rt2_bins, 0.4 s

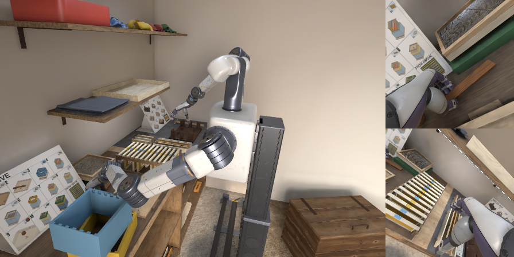R 412 -470 318, 0 0 -100, 100 0 0, 96, tips 15 -12 123, 21 106 124, 4 106 125, -13 107 122, -28 104 102. L 690 58 30, 0 0 -100, -100 -3 0, 20, tips 16 -28 124, 22 -63 126, 4 -62 125, -13 -59 122, -28 -58 109. Base. Camera -25 930 835, 23 -90 -36, -96 -26 5

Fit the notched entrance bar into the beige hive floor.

0 128 128 128 128 128 128 0 128 128 128 128 128 128 128 128 128 128 128 128 128 128 128 128 128 146 128 128 128 243 128 128 128 128 128 128 128 128 128 128 128 128 128 128 128 128 128 128
